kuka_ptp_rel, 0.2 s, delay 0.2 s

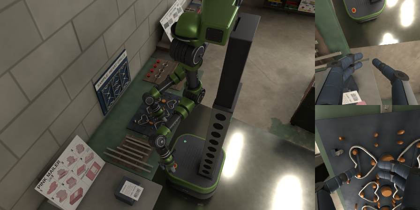R joints -54 17 51 30 -91 49, 281 146 840, 4 1 -100, 100 -1 4, 41, tips 0 -30 129, 12 29 130, -12 29 130. L joints 76 -22 106 -40 -82 -91, 71 472 919, 0 0 -100, -94 34 0, 22, tips 0 20 146, 12 -19 147, -12 -19 147. Torso joints 833. Base. Camera -174 1029 2211, 29 -58 -76, -91 -42 -4

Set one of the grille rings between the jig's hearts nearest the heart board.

R: PTP_REL {A1 6.11, A2 -4.85, A3 6.59, A4 1.76, A5 1.21, A6 5.11}
R: GRIP(43.3)
L: GRIP(21.6)
